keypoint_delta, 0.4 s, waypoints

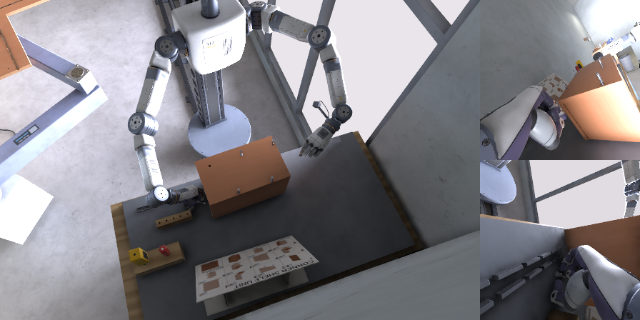R -182 1390 448, 45 84 -31, 62 -5 78, 10, tips 17 29 106, 18 65 108, 6 44 74, -10 40 66, -21 39 60. L 255 1190 591, -43 83 -36, 53 55 64, 0, tips 21 -44 80, 18 -48 125, 6 -44 74, -10 -40 66, -22 -38 59. Base. Camera 1412, 0 90 43, 100 0 0

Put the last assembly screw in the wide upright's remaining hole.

R500502500504501505496501495t501505501i500495500m500500500l500500500 L500501499t500500500i500500500m500500500r500500501l500500500 B500500500
